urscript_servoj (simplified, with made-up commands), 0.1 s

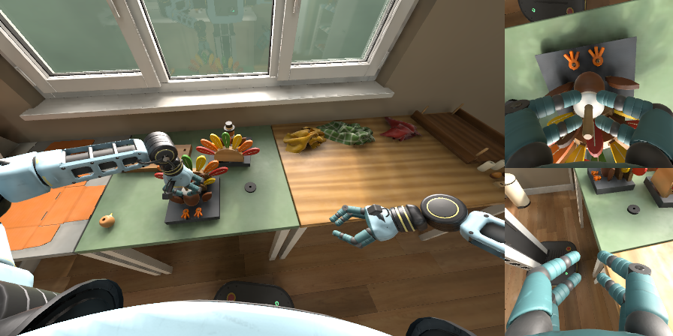R joints 79 96 -107 124 127 -50 2, 323 -231 134, 2 73 -69, 100 -1 2, 23, tips 19 -20 131, 19 20 131, -19 20 131, -19 -20 131. L joints 84 66 -102 115 -100 74 142, 420 268 103, 2 -1 -100, -3 100 -2, 16, tips 19 16 108, 19 -16 109, -19 -16 108, -19 16 108. Torso joints 688. Base. Camera 128 7 632, 62 6 -78, 9 -100 0
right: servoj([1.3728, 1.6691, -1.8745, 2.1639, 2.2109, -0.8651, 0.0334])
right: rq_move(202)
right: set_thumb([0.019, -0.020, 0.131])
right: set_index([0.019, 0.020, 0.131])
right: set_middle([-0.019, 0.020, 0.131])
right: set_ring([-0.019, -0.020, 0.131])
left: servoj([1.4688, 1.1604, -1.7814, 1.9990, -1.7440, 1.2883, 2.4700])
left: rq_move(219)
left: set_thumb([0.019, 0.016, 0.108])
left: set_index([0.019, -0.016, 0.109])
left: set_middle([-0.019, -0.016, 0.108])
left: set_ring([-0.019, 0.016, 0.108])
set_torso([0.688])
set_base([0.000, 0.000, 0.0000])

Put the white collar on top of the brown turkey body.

right: servoj([1.3727, 1.6682, -1.8748, 2.1630, 2.2118, -0.8653, 0.0322])
right: set_index([0.019, 0.021, 0.131])
right: set_middle([-0.019, 0.019, 0.131])
right: set_ring([-0.019, -0.019, 0.131])
left: servoj([1.4294, 1.1431, -1.7980, 1.9753, -1.7800, 1.2434, 2.4758])
left: rq_move(253)
left: set_thumb([0.019, 0.014, 0.107])
left: set_index([0.019, -0.012, 0.106])
left: set_middle([-0.019, -0.012, 0.106])
left: set_ring([-0.019, 0.012, 0.106])
set_base([0.000, 0.000, -0.0001])
